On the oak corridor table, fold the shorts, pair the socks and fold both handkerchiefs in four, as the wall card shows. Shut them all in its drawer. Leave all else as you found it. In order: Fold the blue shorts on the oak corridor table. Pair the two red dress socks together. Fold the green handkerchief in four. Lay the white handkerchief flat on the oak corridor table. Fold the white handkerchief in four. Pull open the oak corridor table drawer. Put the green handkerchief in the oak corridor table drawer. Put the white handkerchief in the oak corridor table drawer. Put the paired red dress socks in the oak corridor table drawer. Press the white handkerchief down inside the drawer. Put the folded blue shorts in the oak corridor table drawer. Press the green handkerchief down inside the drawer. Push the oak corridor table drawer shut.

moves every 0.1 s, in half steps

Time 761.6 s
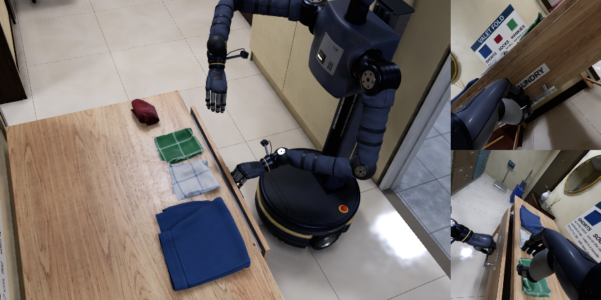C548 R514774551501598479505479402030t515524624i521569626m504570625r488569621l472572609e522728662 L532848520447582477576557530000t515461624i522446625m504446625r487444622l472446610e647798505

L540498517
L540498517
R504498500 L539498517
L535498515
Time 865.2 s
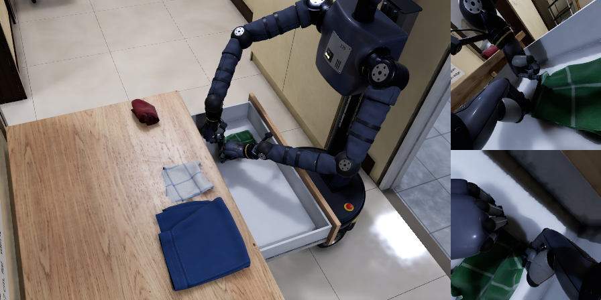C548 R519846576558578524428562470000t521544580i518548624m506544574r490540567l478539560e535757639 L525847553470594515584534457000t512454622i522453625m502453625r487453622l472451610e628789500

R493500519
R493500514
R496500509501500498500
hold
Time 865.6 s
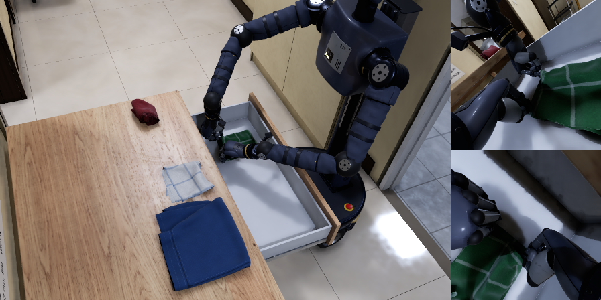C548 R517846579558578524428563470000t521544580i518548624m506544574r490540567l478539560e534757642 L525847553470594515584534457000t512454622i522453625m502452625r487453622l472451610e628789500

hold
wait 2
R499500506
R497500512
R494500517
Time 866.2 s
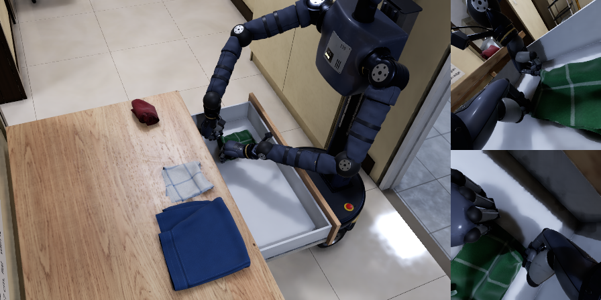C548 R517846580558578524428563470000t521544580i518548624m506544574r490540567l478539560e534757642 L525847553470594516584534457000t512454622i522453625m502452625r487453622l472451610e628789500

R494500517
R494500517
R493500514
R494500513
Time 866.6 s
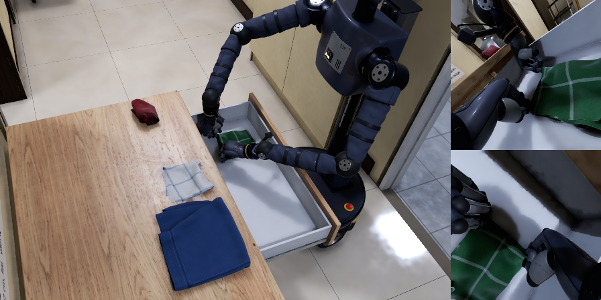C548 R516846583558578524428563470000t521544580i518548624m506544574r490540567l478539560e534756645 L525847553470594515584534457000t512454622i522453625m502452625r487453622l472451610e628789500

R496500509
hold
hold
hold
R494498499498500504500
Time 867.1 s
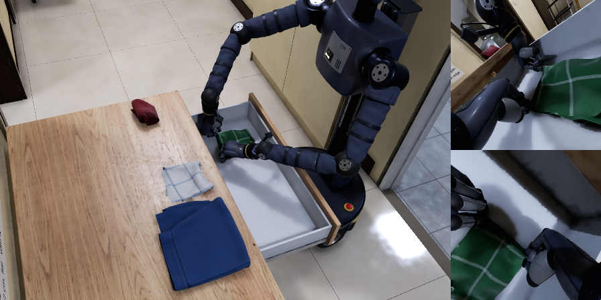C548 R515846585558578524428563470000t521544580i518548624m506544574r490540567l478539560e534756646 L525847553470594515584534457000t512454622i522453625m502452625r487453622l472451610e628789500

R486496497496500507500e495490502
R480494495495500511500
R478492489494500513500 L500500500
R482488491494502517500
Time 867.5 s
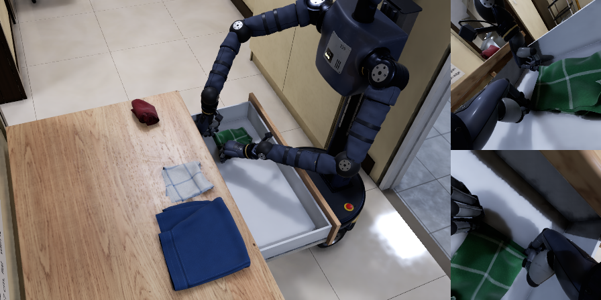C548 R511845583552582522424557468000t521544580i518548624m506544574r490540567l478539560e533754647 L524847553470594515584534457000t512454622i522453625m502452625r487453622l472451610e628790500

R484482492492500521500
R493468492490500520500 L500496500
R503454490492500516500 L500490500
R514452489495500511500 L501470498
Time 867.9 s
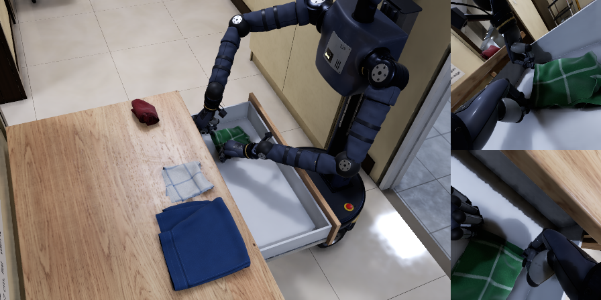C548 R509839581540590517417544465000t521544580i518548624m506544574r490540567l478539560e532750652 L524846553470594515584534457000t512453622i522453625m502452625r487453622l472451610e628789500

R521454488496500507500 L503452495
R528452487497500505500e492470512 L505436489
R533450487499500506500 L507428486
R533462492500498504500 L509434478500502500500t503498500i499500500m502499500r500496500l500497500
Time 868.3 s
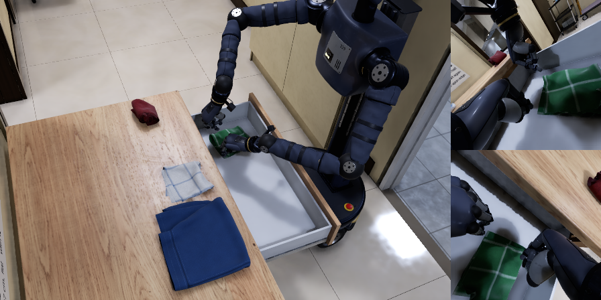C548 R514829578535592515415538465000t521544580i518548625m506544574r490540567l478539560e530745655 L525833551470594515584534457000t512453622i522453625m502452625r487453622l472451610e630787495

R530478497499496502500 L510448474500506500500
R527488500500494500500 L510458465499508497500t503503501i499498500m502498500
R525494499500492500500 L512462457497508496500t502493498i499504498m501501499
R525496499500492500500 L515464447498508495500t502495498i500504498m500501499
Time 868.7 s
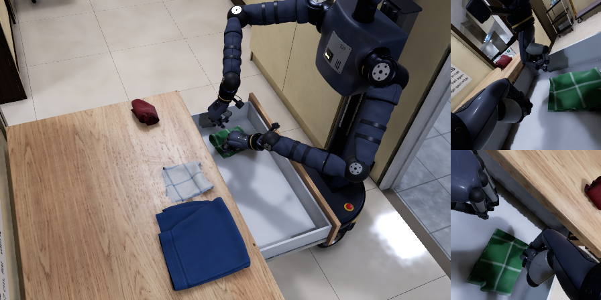C548 R520826578533593516416537461000t521544580i518548625m506544574r490540567l478539560e530743656 L528823543472595516582532453000t513457624i521450625m504450625r487449622l472448610e631780486

R524494501501492498500 L516466439498508495500t501499500i501500500m499500500
R523494502501492498500 L515468432499508497500t501501500i501499500
R521496502500492500500 L517472424499508497500i500498500
R521498502500492500500 L520478414497508496500t501501499
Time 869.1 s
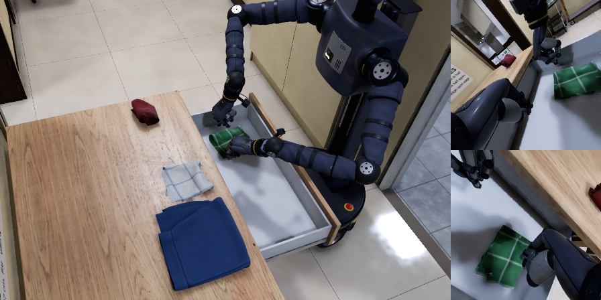C548 R525825578533593518418537456000t521544580i518548625m506544574r490540567l478539560e530743657 L531817529475595516580530448000t513458624i522451625m503450625r487449622l472448610e634769476

R519498502500492500500 L521482410498508495500t501500499
R516498503500492500500 L521486412500508496500t501498499i501499500
R512498503500492500500 L517490419499508497500
R508500502 L515498438m501501499
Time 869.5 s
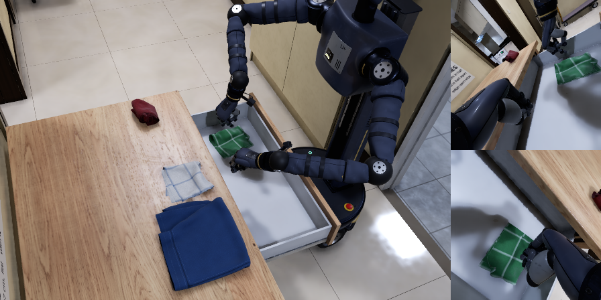C548 R529824579531593520421537451000t521544580i518548625m506544574r490540567l478539560e530743658 L536814510478596516577527443000t513459623i522452625m503450625r487449622l472448610e640762471

R505500503498496499500 L510500456499504497500
R504500502 L505500476
R502500501500500500500
hold
